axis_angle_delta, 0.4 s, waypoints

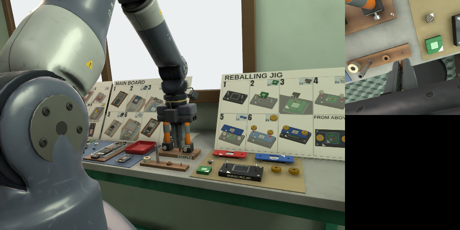R 473 228 82, 0 -1 -100, 39 -92 1, 6. Base. Camera 33 -290 313, 62 76 -20, 76 -64 -8

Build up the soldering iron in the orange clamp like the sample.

position: 1.1 2.6 13.0; rotation: -0.47 0.88 -0.06 0.2; gripper: 0.0
base: 0.0 0.0 0.0
